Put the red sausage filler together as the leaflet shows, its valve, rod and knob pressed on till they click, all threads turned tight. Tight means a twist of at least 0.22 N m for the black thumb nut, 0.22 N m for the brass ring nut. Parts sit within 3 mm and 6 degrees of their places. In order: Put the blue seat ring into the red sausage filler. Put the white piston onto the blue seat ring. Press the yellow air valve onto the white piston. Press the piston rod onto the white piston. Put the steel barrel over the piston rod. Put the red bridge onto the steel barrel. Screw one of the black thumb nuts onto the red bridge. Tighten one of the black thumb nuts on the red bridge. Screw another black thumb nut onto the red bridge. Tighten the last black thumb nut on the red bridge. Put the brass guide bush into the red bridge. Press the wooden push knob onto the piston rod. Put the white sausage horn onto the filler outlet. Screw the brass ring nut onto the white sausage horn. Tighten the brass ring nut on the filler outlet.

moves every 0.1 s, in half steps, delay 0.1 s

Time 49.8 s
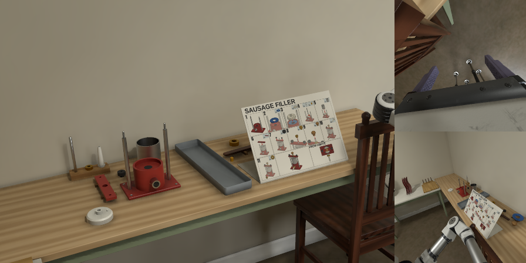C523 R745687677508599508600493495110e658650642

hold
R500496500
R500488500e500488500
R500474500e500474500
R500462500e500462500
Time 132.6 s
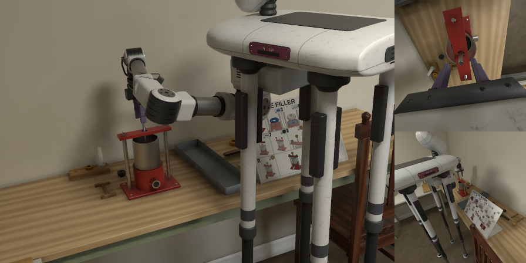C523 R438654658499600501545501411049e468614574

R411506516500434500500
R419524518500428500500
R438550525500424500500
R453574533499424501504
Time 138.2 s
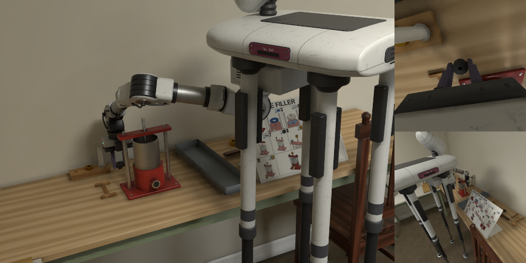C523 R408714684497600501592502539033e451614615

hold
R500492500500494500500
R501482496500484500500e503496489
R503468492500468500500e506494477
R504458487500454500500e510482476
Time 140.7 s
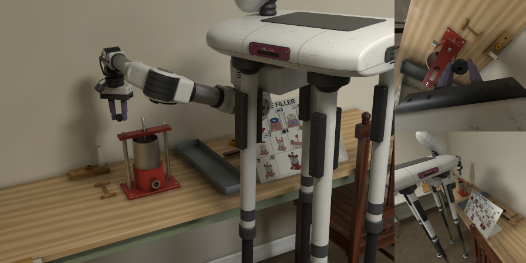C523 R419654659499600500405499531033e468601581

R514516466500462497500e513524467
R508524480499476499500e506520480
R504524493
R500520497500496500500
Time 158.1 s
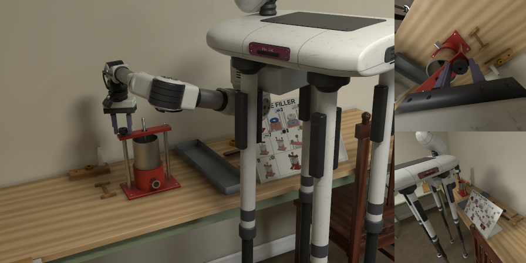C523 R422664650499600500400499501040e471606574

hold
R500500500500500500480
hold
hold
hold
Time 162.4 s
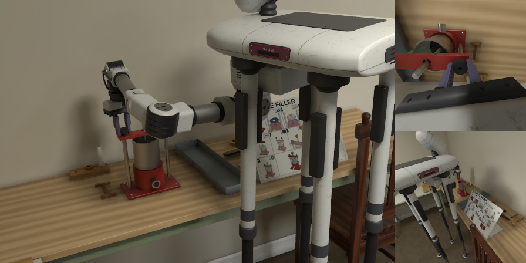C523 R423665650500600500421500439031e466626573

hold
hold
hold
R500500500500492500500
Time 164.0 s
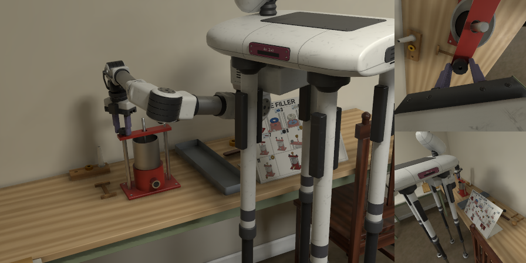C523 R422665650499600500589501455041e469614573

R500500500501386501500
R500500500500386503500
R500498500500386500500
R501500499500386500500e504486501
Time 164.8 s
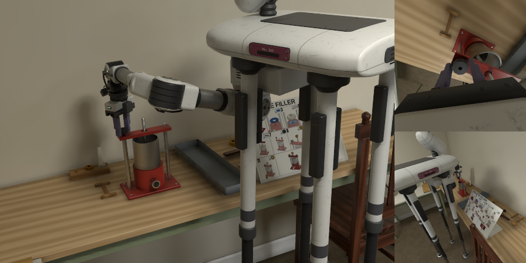C523 R422665650499600500541501591041e471606574

R500500500499388501500e500500500
R500500500499388501500e499502501
R500500500501386501500
R500500500501386501500e500504497
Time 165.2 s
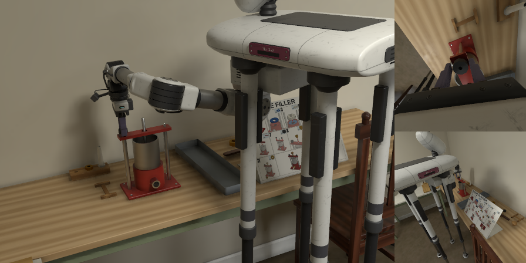C523 R422665650499600499472500596041e471606574

R500500500500386500500e499506499
R500502500500386500500
R500500500500386500500
R501498499500394500500
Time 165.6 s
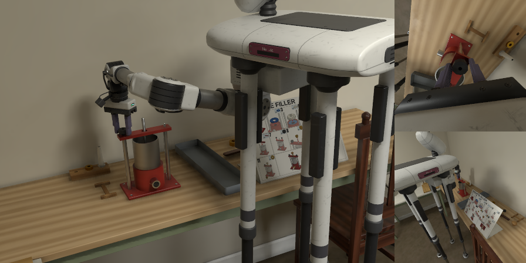C523 R422665650499600500411499546041e471606574

R500500500500432500500e504484504
R500500500500472500500
hold
R500500500500500500479
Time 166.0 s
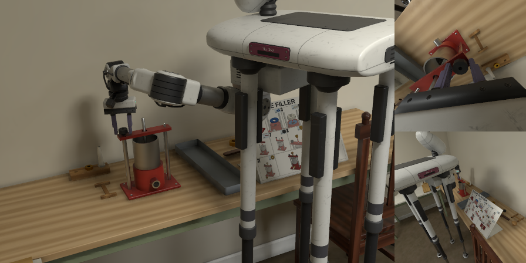C523 R422665650499600500400499496041e472602575

hold
hold
hold
hold
hold
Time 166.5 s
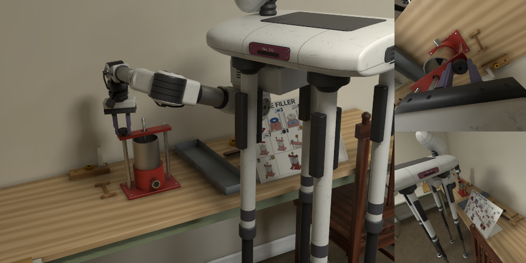C523 R422665650499600500400499497032e472602575

R500500500500508500500
R500500500500546500500
R500500500500586500500
R500500500500608500500
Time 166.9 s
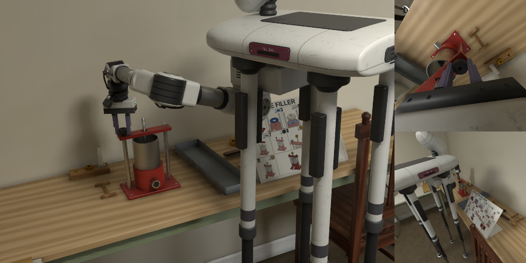C523 R422665650499600500400499509031e472603574

R500500500500612500500
R500500500500614500500
R500500500500614500500
R500500500499614499500e489536497
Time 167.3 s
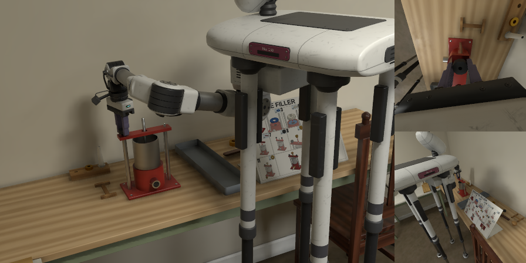C523 R422665650499600500436499576031e470609573

R500500500499614499500
R500500500499614499500
R500500500499614499500
R500500500499614499500
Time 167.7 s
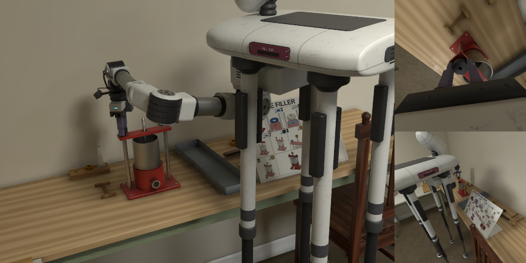C523 R422665650499600500521500598031e469616573

R500500500499614499500
R500500500499614499500
R500500500500614500500
R500500500500614500500
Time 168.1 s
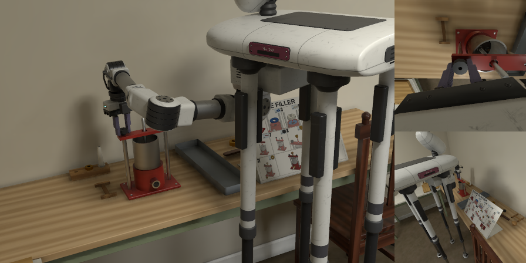C523 R422665650499600500585501552031e467620573

R500500500500614500500e503490500
R500500500500614500500
R500500500500614500500
R500500500499614499500
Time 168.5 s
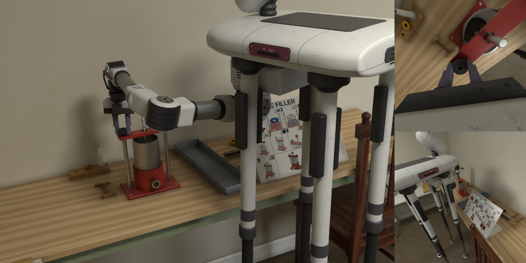C523 R422665650499600500597501475031e467620573

R500500500499614499500e500496500
R500500500499614499500e503484500
R500500500499614499500
R500500500499614499500
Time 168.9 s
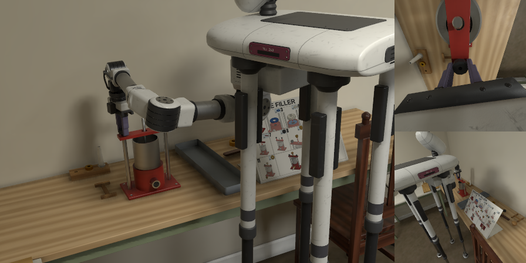C523 R422665650498600500548501413031e467621573

R500500500499614499500e496506504
R500500500499614499500e503484500
R500500500499612499500
R500500500499612499500
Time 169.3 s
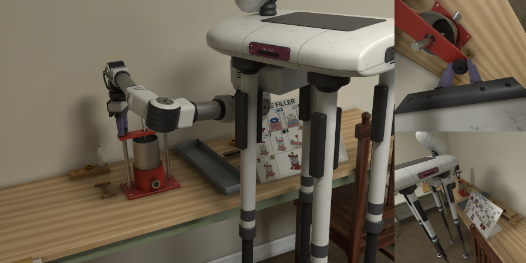C523 R422665650498600500480500402031e467621572

R500500500499606499500
R500500500499570499500
R500500500499528501500
hold
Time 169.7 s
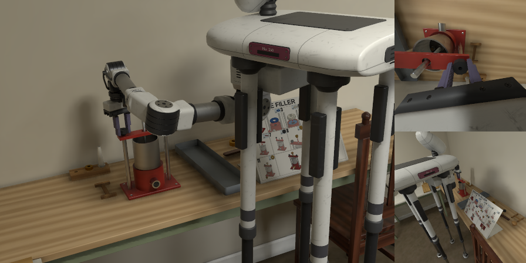C523 R422665650499600500422499438031e467624573

R500500500500500500500
hold
hold
R500500500500500500510
R500500500500500500509
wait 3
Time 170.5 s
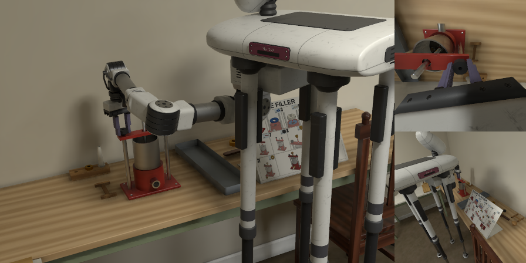C523 R422665650499600500421499439031e467624573

hold
R500500500500494500500
R500500500500458500500
R500500500500420500500
R500500500500398500500
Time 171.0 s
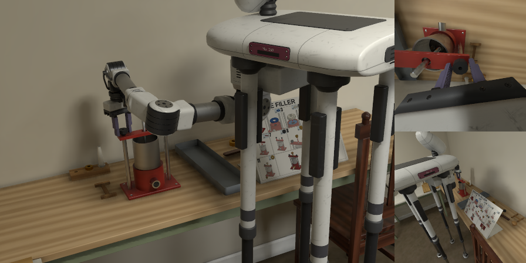C523 R422665650499600500424499435040e467623573

R500500500500394500500
R500500500499394501500
R500500500500394500500
R500500500500394500500e507470501
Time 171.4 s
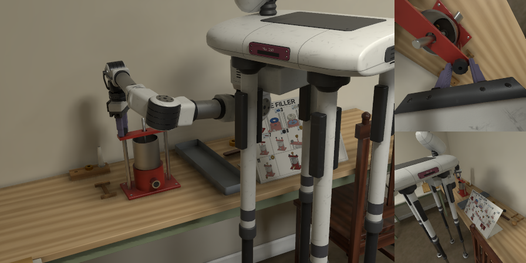C523 R422665650499600500494500400040e468619573

R499498499500394500500
R500500500500394500500
R500500500501394501500
R500500500501394501500
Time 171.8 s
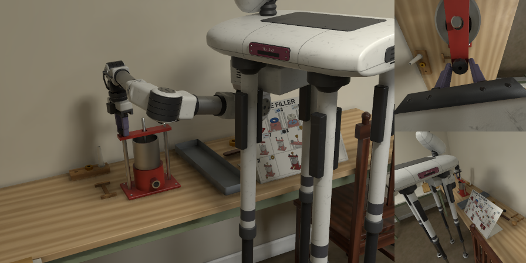C523 R422665650499600499556500417040e469613573

R500500500500394500500
R500500500500394500500
R500500500500394500500
R500500500500394500500e504488501
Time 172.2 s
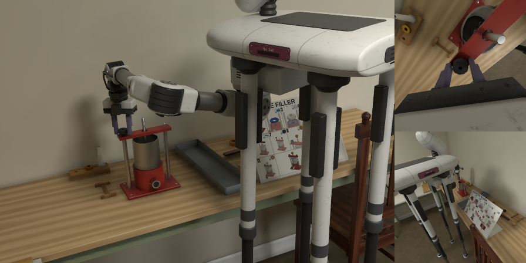C523 R422665650499600500599501487040e470608573

R500498500500394500500e500504497
R500500500499394501500
R500500500499394501500e500498500
R500500500500394500500e499506499
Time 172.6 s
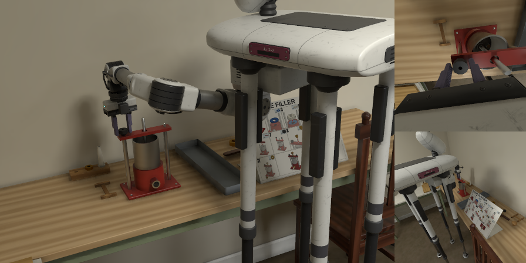C523 R422665650499600500581501559040e471606574

R500500500501402501500
R500500500500436500500
R501500499500474500500
R500500500
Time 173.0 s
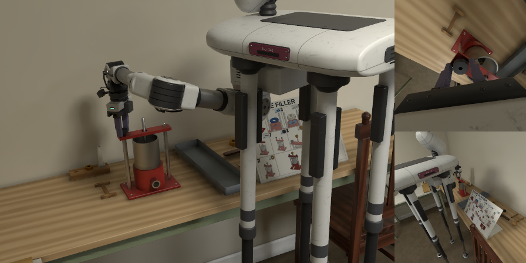C523 R422665650499600500530501595040e471605574

R500500500500500500480
hold
R500500500
hold
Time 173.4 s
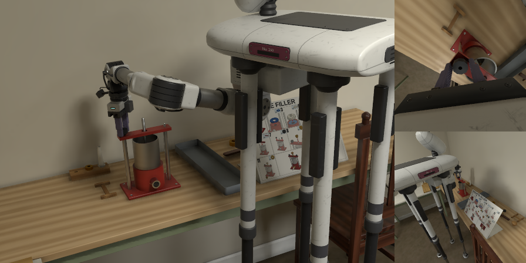C523 R423665650499600500527500596038e471605574

hold
hold
R499500499500508500500
R499500499500546500500
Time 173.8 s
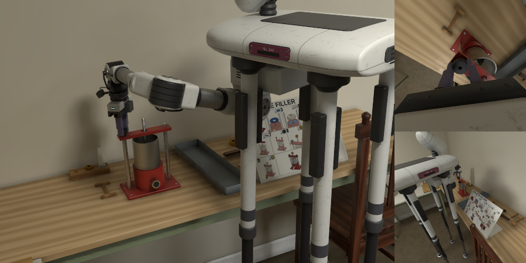C523 R423665650499600500528500596031e471605574

R500500500500588500500
R500500500500612500500
R500500500500616500500
R500500500500616500500
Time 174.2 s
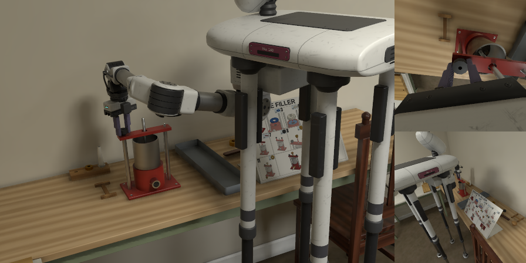C523 R423665650499600500571501570031e470609573

R499500501500618500500
R500500500500618500500
R500500500500616500500
R500500500500616500500
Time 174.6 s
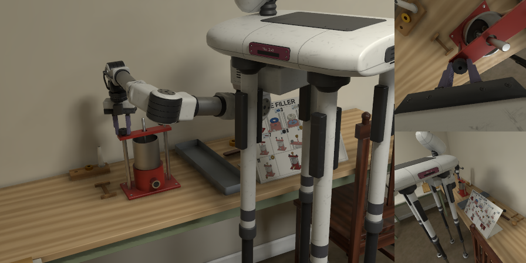C523 R422665650499600500599501485031e469615573

R501500501499618499500
R501500501499618499500
R501500501500610497500
R500500500499582499500
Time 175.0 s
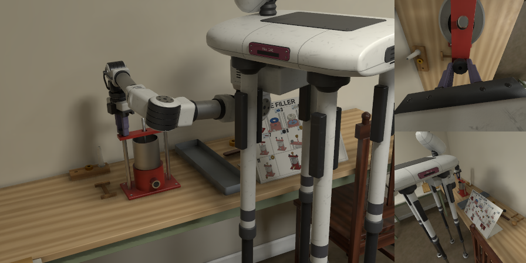C523 R422665650498600500556501417031e468620572

R500500500499552499500
R500500500499534499500
R500500500499528499500
R500500500499522499500
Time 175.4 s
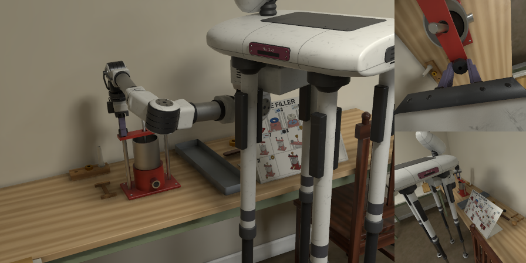C523 R422665650499600500522501402031e467623572

R500500500499516499500e499492504
R500500500499512499500
R500500500500496500500e499502501
hold
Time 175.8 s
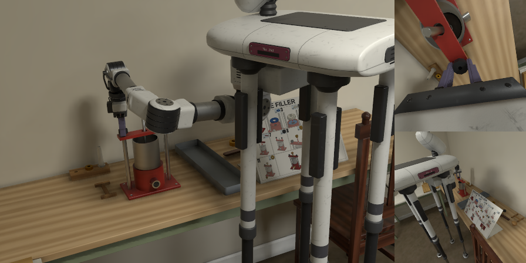C523 R422665650499600500513501401031e467622572

hold
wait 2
R500500500500506500500
R500500500500514500500
hold
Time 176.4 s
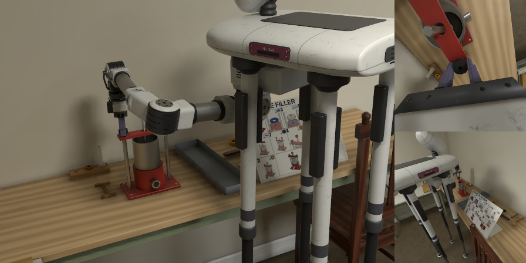C523 R422665650499600500515501401031e467623572

hold
hold
R500500500500510500500
R500500500500516500500
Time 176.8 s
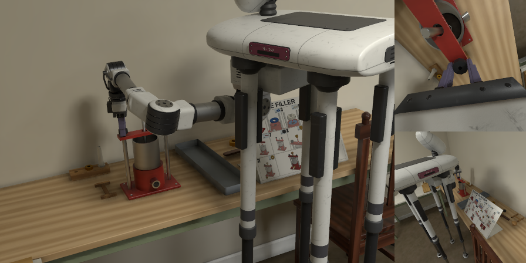C523 R422665650499600500510501401031e467623572

R500500500500514500500
hold
hold
R500500500500504500512
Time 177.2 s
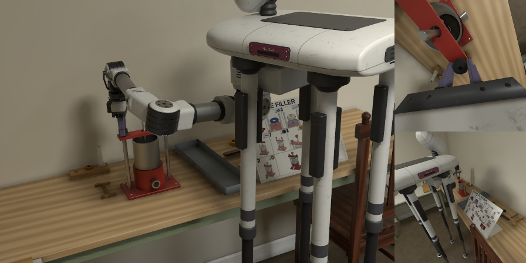C523 R422665650499600500504500400031e467623572

hold
hold
hold
hold
hold
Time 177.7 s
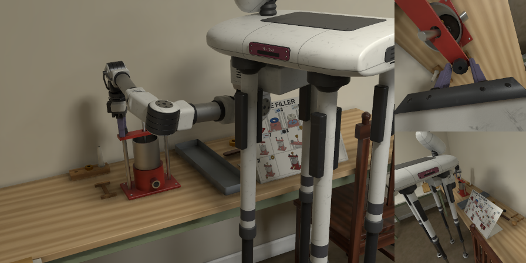C523 R422665650499600501502501400043e467624572

hold
hold
R500488500500498500500e503476503
R500472500500496500500e508452503
R503454503500496500500e507448507
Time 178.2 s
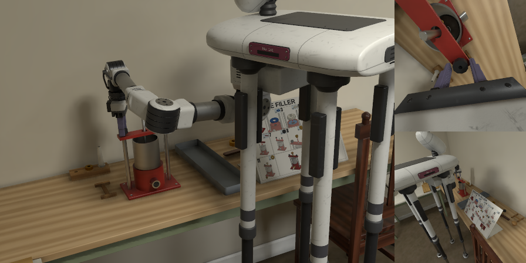C523 R422664650499600500503500400043e467622573

R514444511500496500500
R542442534500494500500
R571446557500490500503
R589448572500488500500
